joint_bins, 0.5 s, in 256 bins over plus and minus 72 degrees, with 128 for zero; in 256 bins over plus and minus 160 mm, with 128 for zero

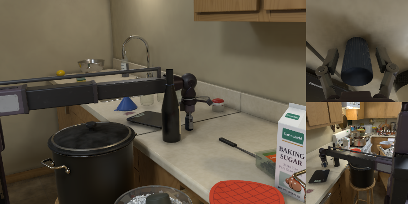R joints -78 237 272 0 -89 -168, 251 971 936, 1 1 -100, 92 -40 0, 53. Torso joints 631. Camera 1425 186 1428, -86 44 -26, 47 88 -4

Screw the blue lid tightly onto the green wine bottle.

128 128 128 128 128 128 47 128
